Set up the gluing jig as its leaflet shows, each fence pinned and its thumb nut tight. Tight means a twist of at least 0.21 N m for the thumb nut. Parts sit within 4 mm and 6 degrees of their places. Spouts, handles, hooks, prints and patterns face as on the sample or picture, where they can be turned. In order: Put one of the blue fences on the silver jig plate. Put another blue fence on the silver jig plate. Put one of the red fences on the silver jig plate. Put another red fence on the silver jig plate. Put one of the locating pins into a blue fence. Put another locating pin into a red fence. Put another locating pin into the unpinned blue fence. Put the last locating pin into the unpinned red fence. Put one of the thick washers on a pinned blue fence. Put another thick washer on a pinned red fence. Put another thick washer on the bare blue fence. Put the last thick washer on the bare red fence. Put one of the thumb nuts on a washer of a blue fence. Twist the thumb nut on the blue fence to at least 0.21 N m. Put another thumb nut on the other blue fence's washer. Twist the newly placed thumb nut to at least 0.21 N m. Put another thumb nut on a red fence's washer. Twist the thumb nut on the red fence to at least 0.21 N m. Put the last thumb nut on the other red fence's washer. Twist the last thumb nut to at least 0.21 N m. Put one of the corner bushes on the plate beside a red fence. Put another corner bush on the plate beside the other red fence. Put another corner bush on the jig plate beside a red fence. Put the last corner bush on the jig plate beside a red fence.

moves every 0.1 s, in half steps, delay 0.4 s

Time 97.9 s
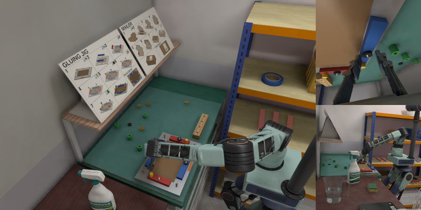C538 R490736451497577564400500495042e560644366

R498482505500498500500
R492466517500492500500
R474468546498478501500
R455482576496464500500
R444492596496456500500
R440496602496452500500
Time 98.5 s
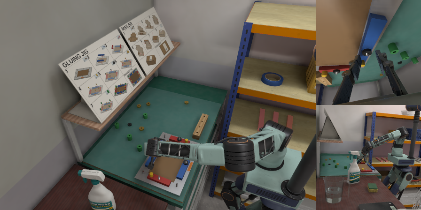C538 R490733452496577564400500494042e560643366

R441500604496450500500
R441500604496448500500
R441498600496452500500
R444496592496454500500
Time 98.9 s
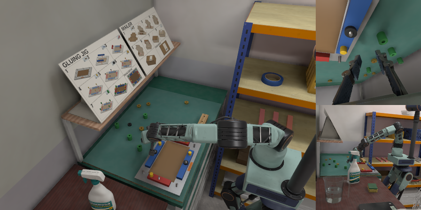C538 R480730468480578559405501467042e556633379

R445498589497456499500
R445498589497456499500
R449506583497460497500
R457512576497466499500
